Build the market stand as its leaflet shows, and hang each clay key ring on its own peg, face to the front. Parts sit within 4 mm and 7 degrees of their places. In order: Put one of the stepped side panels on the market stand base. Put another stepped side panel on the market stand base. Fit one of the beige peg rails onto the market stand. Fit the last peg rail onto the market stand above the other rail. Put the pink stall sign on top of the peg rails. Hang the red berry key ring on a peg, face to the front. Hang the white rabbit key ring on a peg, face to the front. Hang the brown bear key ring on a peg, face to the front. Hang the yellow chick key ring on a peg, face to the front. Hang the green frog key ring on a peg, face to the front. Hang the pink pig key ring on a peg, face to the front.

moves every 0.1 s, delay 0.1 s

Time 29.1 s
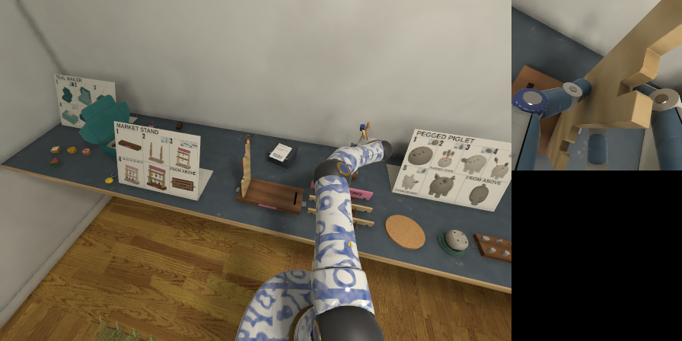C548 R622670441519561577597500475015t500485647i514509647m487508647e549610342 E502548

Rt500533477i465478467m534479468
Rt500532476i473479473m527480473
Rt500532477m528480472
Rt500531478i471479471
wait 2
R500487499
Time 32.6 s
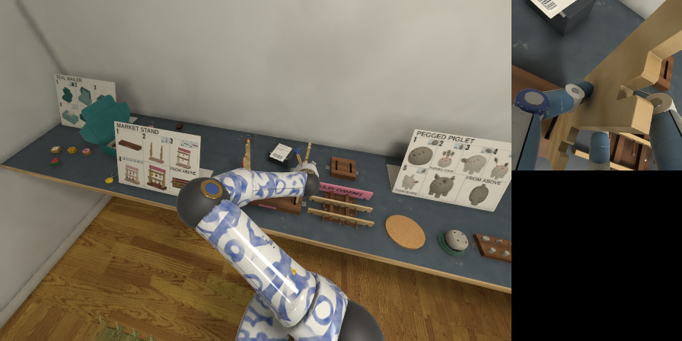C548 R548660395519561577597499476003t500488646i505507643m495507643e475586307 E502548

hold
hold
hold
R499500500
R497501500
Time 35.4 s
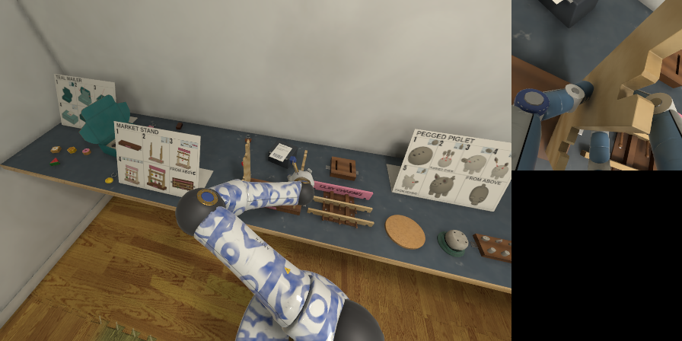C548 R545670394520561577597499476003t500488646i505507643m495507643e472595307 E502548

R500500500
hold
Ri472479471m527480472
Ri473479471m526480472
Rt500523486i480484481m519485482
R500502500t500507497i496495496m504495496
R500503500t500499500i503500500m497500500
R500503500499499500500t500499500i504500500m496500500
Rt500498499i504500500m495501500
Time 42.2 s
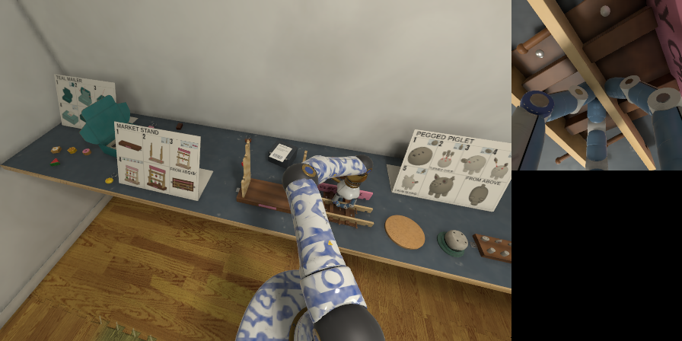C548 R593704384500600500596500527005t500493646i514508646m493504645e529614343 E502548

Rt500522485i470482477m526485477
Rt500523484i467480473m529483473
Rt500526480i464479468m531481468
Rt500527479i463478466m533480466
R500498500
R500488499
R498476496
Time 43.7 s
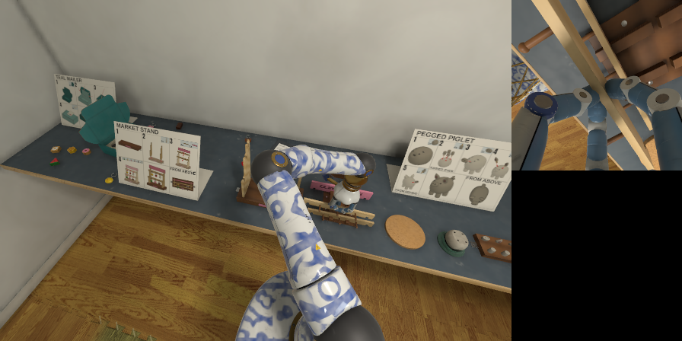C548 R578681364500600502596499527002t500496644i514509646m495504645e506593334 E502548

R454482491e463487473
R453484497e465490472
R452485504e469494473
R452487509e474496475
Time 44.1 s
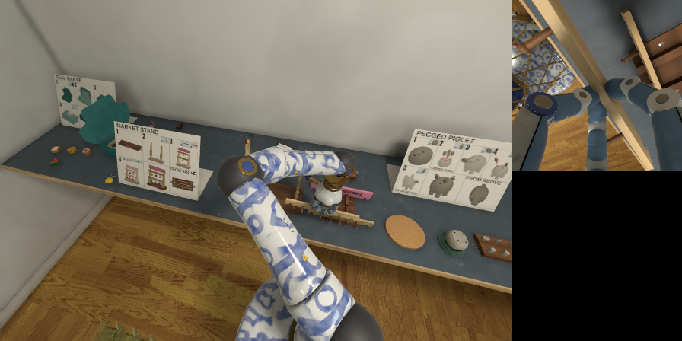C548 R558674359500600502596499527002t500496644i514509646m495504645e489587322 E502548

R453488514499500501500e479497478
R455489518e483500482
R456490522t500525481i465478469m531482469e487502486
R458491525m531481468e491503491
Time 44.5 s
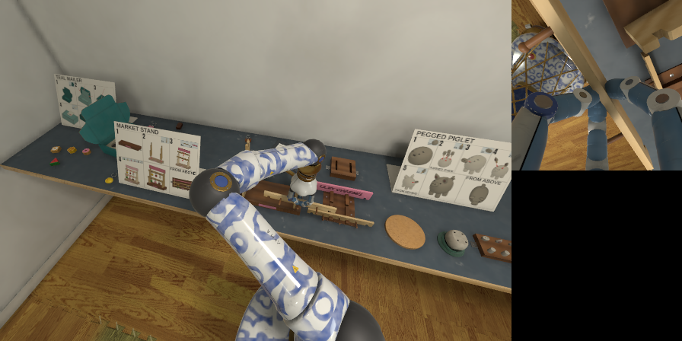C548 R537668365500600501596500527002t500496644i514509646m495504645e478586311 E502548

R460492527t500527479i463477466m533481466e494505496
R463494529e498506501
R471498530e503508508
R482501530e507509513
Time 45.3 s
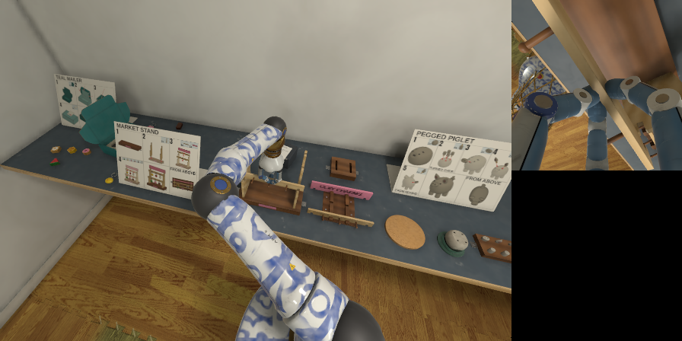C548 R513667388500600500596500527002t500496644i514509646m495504645e479593315 E502548

R501500500t500525481i465478469m531482469
Rt500520486i471481477m525485477
Rt500519488i472481479m524485479
hold
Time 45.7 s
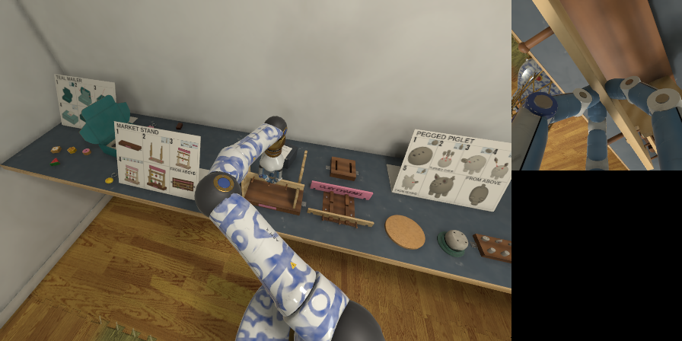C548 R514667389499600500596500527002t500496644i514509646m495504645e480593316 E502548

R500500499500499500500
R500503499500498499500
R500503500500498499500
R499501500500499499500
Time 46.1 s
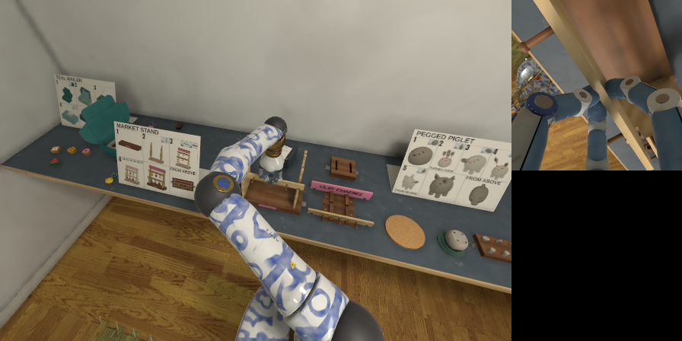C548 R514668389500600500596500528002t500496644i514509646m495504645e479593316 E502548

hold
hold
hold
R501500500
R501501499
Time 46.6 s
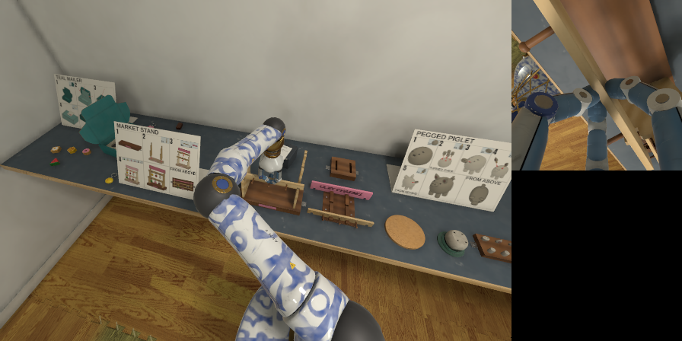C548 R513668389501600500596499529002t500496644i514509646m495504645e479593315 E502548

R500502499
R500504500
R500505500
R500505500
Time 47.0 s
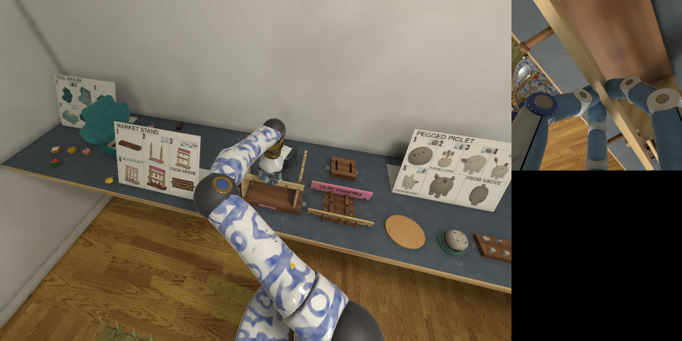C548 R514669389501600500596499529002t500496645i514509646m495504645e479594316 E502548

R500504500
R500504500
R500505499
R500505499
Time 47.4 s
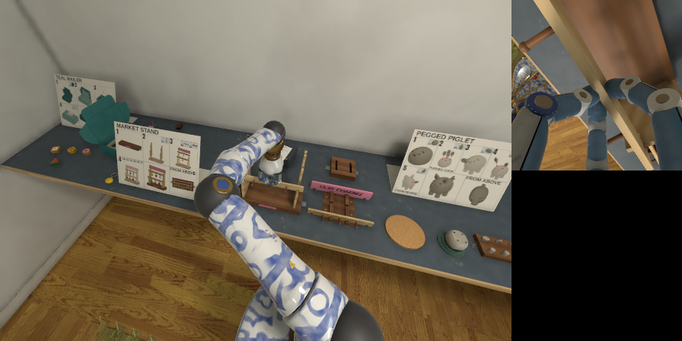C548 R513671389501600500596499529002t500496645i514509646m495504645e479595316 E502548

R500505500
R500505500
R500504500
R500504500e499506501
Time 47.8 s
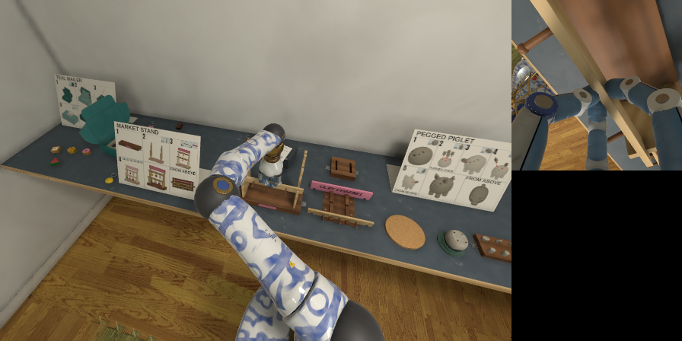C548 R513674389501600500596499529002t500496645i514509646m494504645e479596316 E502548

R500505500
R500505500
R501504500
R501504500
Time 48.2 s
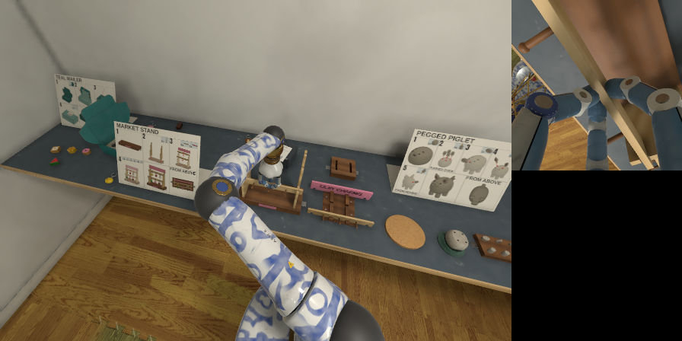C548 R513676389501600500596499529002t500496645i514509646m494504645e479597316 E502548

R500504500
Rt500521486i471480477m526484477
Rt500523483i468478472m529482473
Rt500526480i465476467m531481468
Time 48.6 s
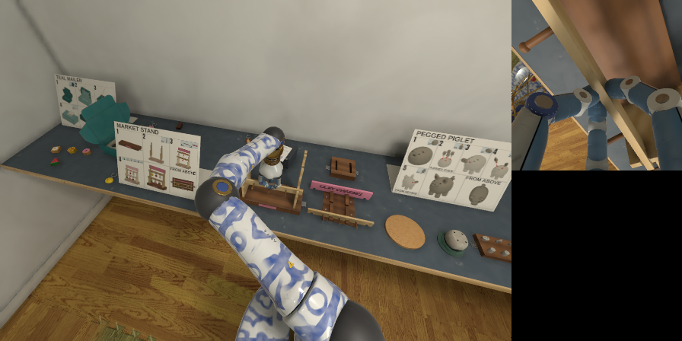C548 R514677389501600501596499529002t500496644i514509646m495504645e479598317 E502548

Rt500527479i463476465m532481466
R500500500
Ri464476466
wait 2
Rt500517488i475483482m522487482
R500502501t500503499i495497498m504498498
R500503501t500499500i501500500m499501500
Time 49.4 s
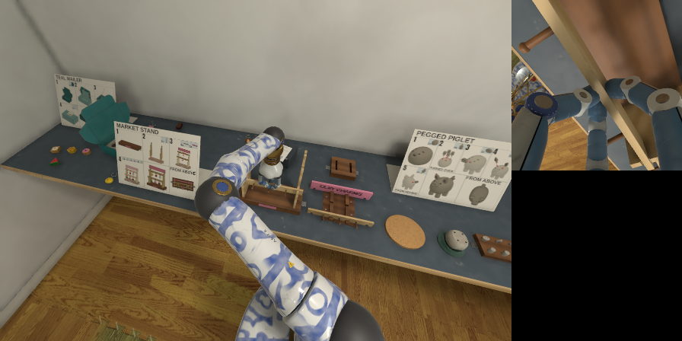C548 R513677389501600500596499529002t500496644i514509646m495504645e479598316 E502548

Rt500497500i501501500m498502500
Rt500496499i501500499m497503500
Rt500495500i501501500m496503501
Rt500487501i506503499m490507501
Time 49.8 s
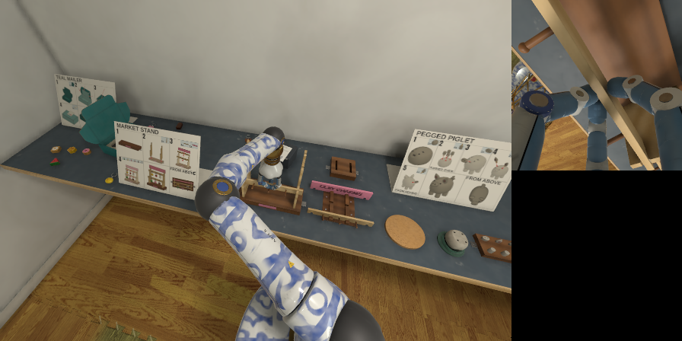C548 R513677389501600500596499529006t500494644i516510647m493505644e479598317 E502548

Rt500481503i510505500m485509502
Rt500482502i507504500m487507501
Rt500492501i503501500m493503501
Rt500499500i499499500m499500500
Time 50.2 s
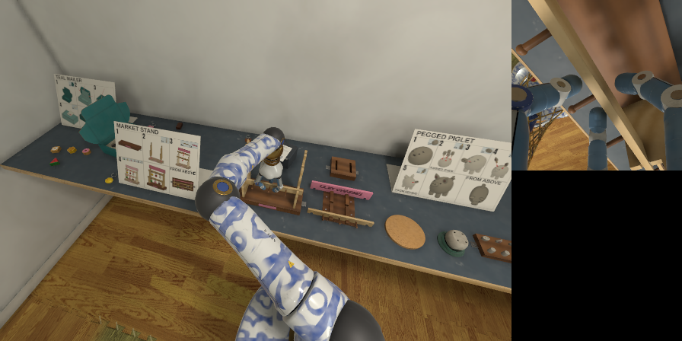C548 R513677389501600500596499529037t500474646i524514646m479513646e479598317 E502548

Rt500503500i497498500m501499500
R500496499i497498500m502498500
R501487499m501499500
R502477499
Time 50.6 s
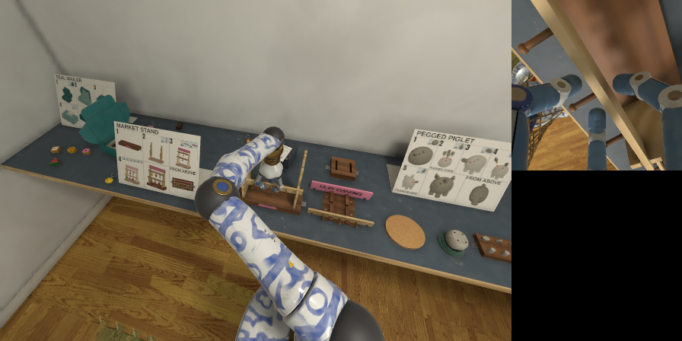C548 R513677389501600500596499529034t500476646i522513646m479513646e479598316 E502548

R505467497e502484496
R510468489e500483493
R519482474499501500500e496484489
R526495464e494487487
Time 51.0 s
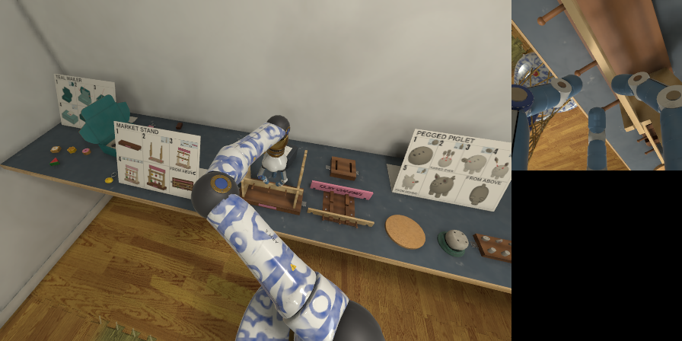C548 R517663385501600501596499529032t500476646i521512646m480512646e479591314 E502548

R528502460e494490488
R529506461499500500500e497492492
R534510466e502495500
R538513473499501500500e509498509
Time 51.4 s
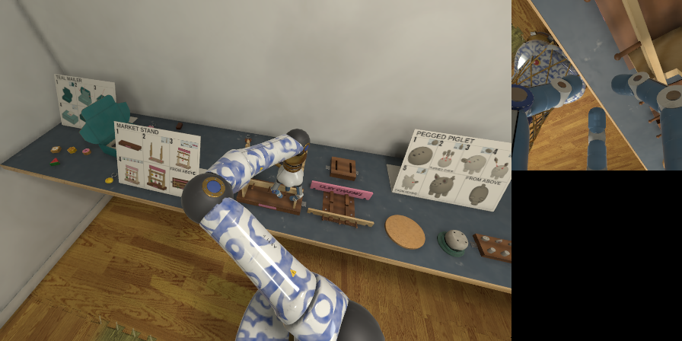C548 R530665368500600501596500528032t500476646i521512646m480512646e477585309 E502548

R541516480e514502517
R544518487e519506523
R545519493e524509527
R545519498e528511529
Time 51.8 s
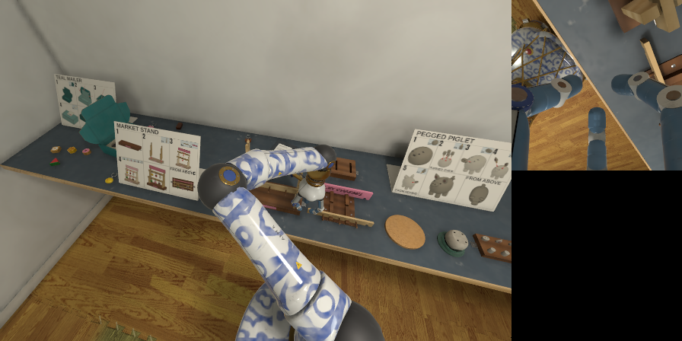C548 R546671361499600500596500528032t500476646i521512646m480512646e483586316 E502548

R544519503e531513529
R544520506e533515528
R544520508e535516526
R542519510e536516523
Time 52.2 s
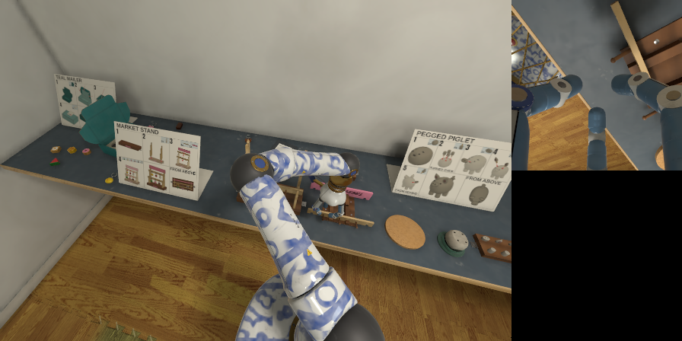C548 R566680361500600499596501528032t500476646i521512646m480512646e497591329 E502548

R539517510501501500500e534516519
R534515509e531515515
R529513508
R521509506
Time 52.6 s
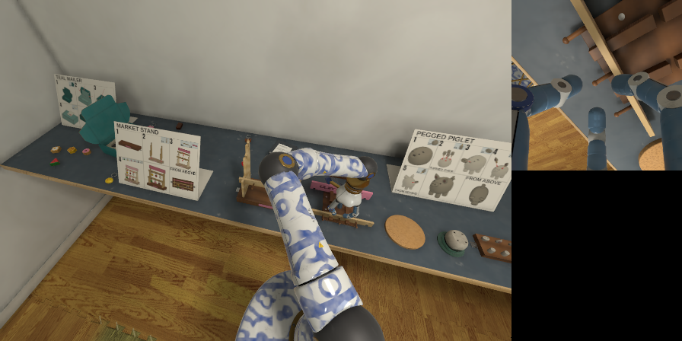C548 R585689366499600499596501527032t500476646i521512646m480512646e513599338 E502548

R510504503
hold
hold
hold
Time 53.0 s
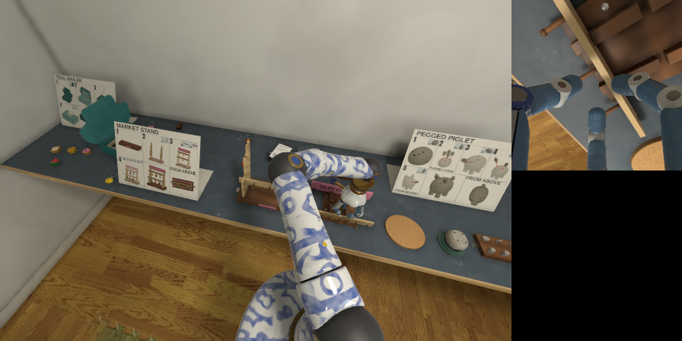C548 R589691367499600499596501527032t500476646i521512646m480512646e518601340 E502548

R500509500
R501518501500500499500
R501521501
R500520501e501514502
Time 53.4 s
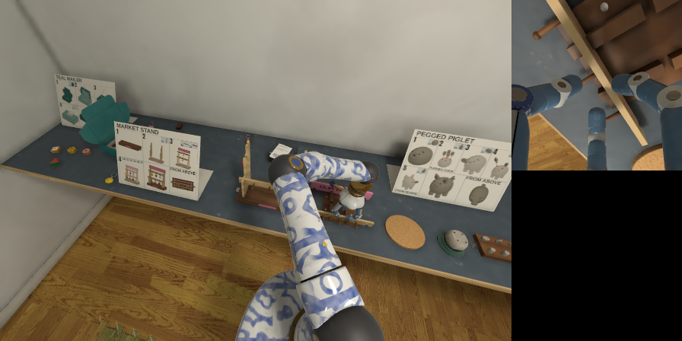C548 R589696367500600499596500527032t500476646i521512646m480512646e518603340 E502548

R500518500501500500500e499513501
R500514500
R500508499
R500502500
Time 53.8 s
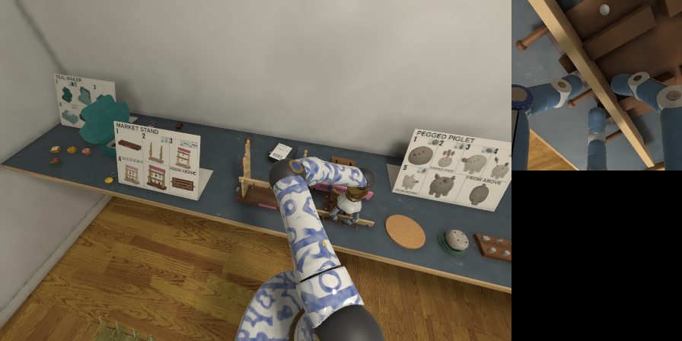C548 R589703367500600500596500527032t500476646i521512646m480512646e519608341 E502548

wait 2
Rt500502500i498499500m501499500
Rt500504500i496498500m503498500
hold
Rt500504500i496498500m503498500
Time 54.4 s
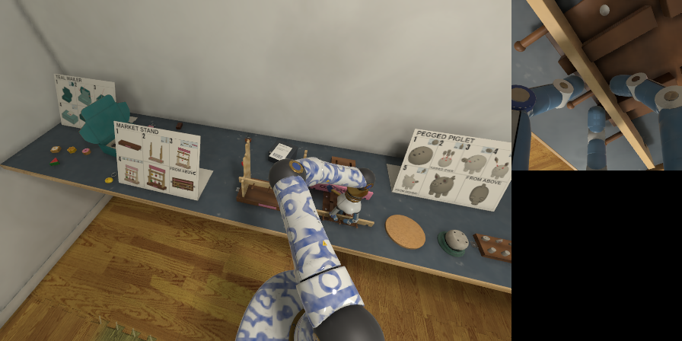C548 R589703367500600500596500527027t500479646i519511646m482510646e519608341 E502548

Rt500504500i496498500m503498500
Rt500504500i496498500m503498500
Rt500504500i496497500m503498500
Rt500504500i496497500m504498500
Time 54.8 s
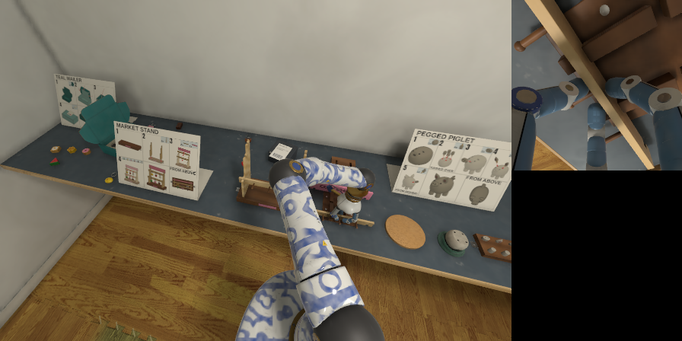C548 R589703367500600500596500527018t500484646i515509647m485508646e519608341 E502548

Rt500504501i501500500
Rt500504500m504498500
Rt500505500i501500499m504498500
Rt500502499
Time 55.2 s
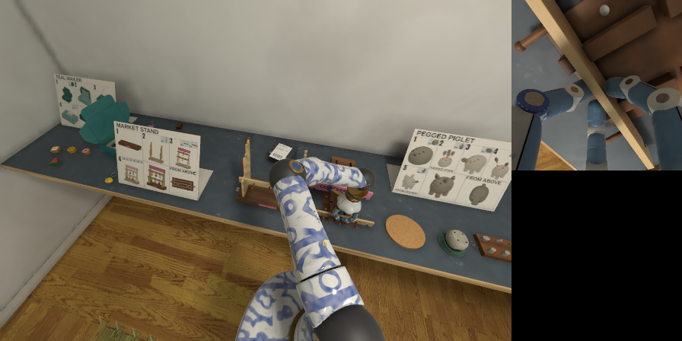C548 R589703367500600500596500527013t500488647i515509647m489506646e519608341 E502548

Rm504498500
Rt500499500m504498500
Rm504498500
Rt500511494i485491492m514492491
Rt500523485i471484479m527485476
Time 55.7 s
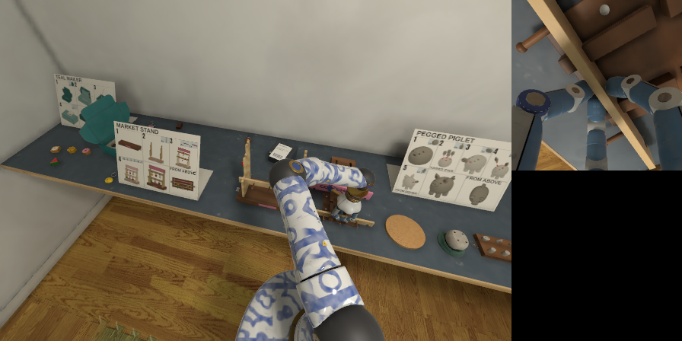C548 R589703367500600500596500527010t500488647i516509647m492504647e519608341 E502548

Rt500531477i462479466m535481462
Rt500527480i463480467m533482465
Rt500524483i466481471m530483469
Rt500519488i472484479m525486478
Rt500517489i473484480m524487479
hold
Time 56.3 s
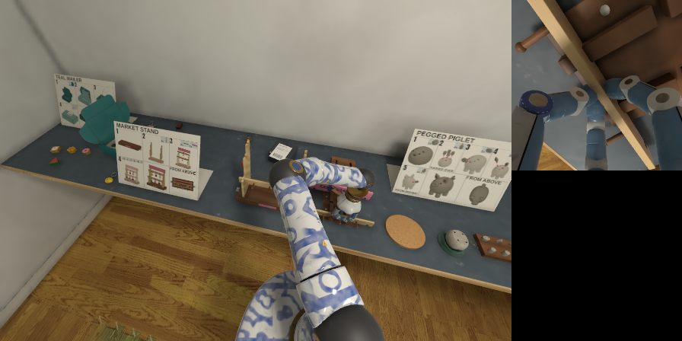C548 R589703367500600500596500527003t500494644i514508646m495502645e519608341 E502548

R500498500
R499488499
R497476498
R491467493e484479493
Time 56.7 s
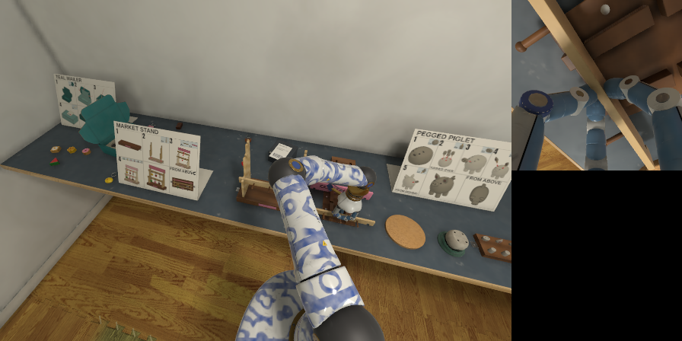C548 R589700367500600500596500527003t500493644i514508646m495502645e519606340 E502548

R483462488t500519488i471483478m525486477e478477490
R475462486t500522485i468482474m528484473
R469464485t500524482i465480470m531483468
R465465488t500526481i464479468m532482466e466476478
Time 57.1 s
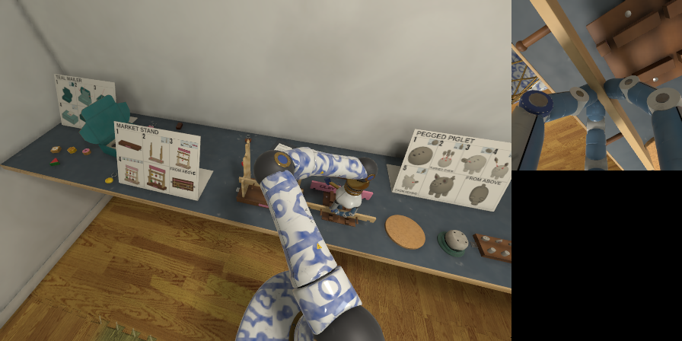C548 R580684362501600501596499527003t500494644i514508646m495502645e510596336 E502548

R464465493e468480477
R464466500e471482476
R463466505e474484476
R463466509e477486477
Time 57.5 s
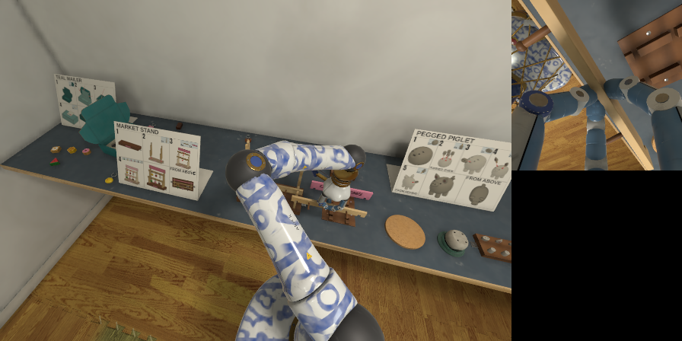C548 R564668360501600501596499527002t500494644i513508645m495502645e495586325 E502548

R463468512e481489479
R463469516e484491481
R464470519499500500500e488494485
R465472523e492496490
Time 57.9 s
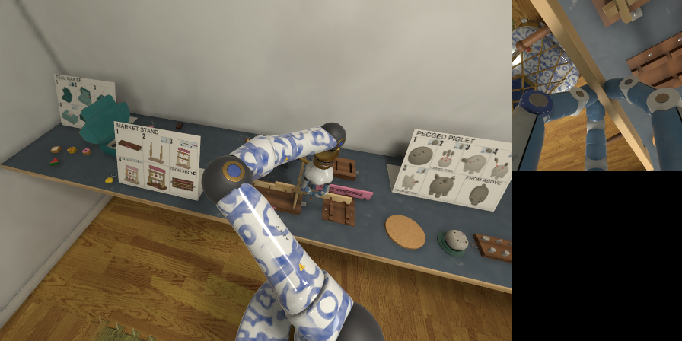C548 R548654366501600501596499527002t500494644i513508645m495502645e486580315 E502548

R465474526e496497494
R465477528e499498498
R465480530e502501503
R467484532e505503507
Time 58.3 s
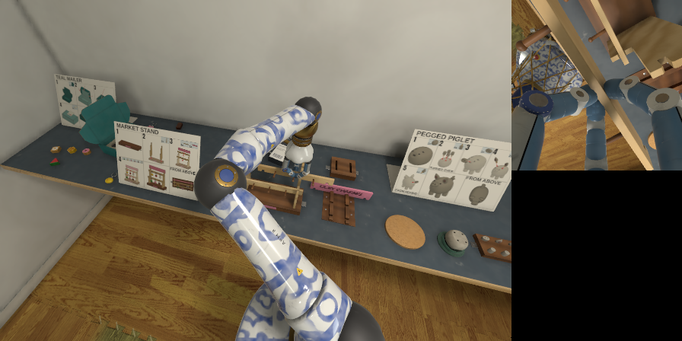C548 R532643378501600500596499527002t500494644i513508645m495502645e483579312 E502548

R469490534e508506511
R474497533e510509515
R480504530
R489510523
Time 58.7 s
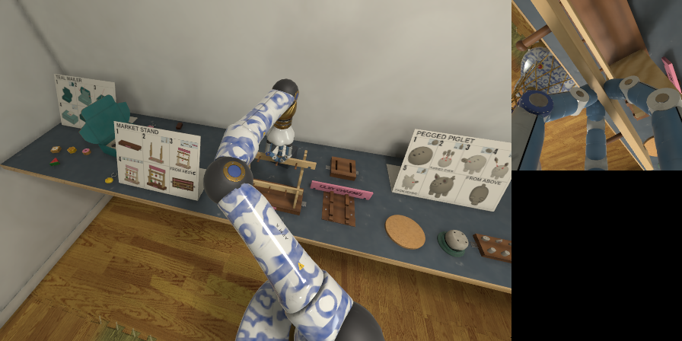C548 R519639392502600499596499527002t500494644i513508645m495502645e486582317 E502548

R496513517
R500509510
R501503503
Rt500523483i467480471m530483469
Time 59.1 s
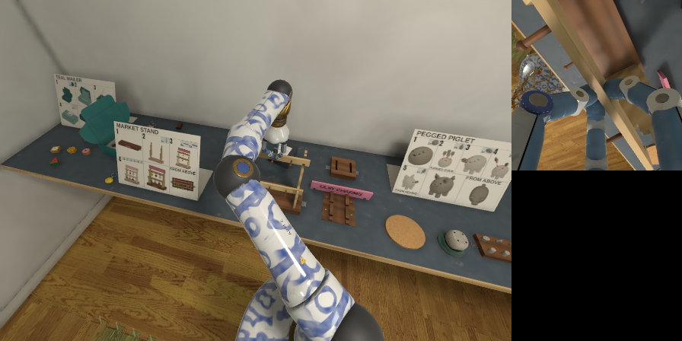C548 R517643398501600499596499527002t500494644i513508645m495502645e489586321 E502548

Rt500518488i473483479m525486477
R500500500t500517489i474483481m524487479
R499502500501499501500
R499503499502498502500
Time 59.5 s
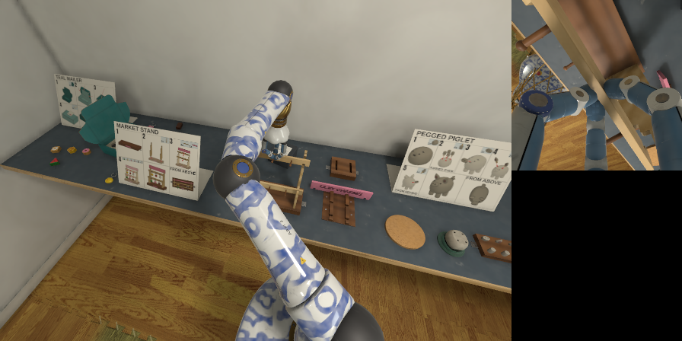C548 R517644398500600500596500527003t500493644i514508646m495502645e489586321 E502548

R500502499
hold
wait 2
R500500500
R500501501
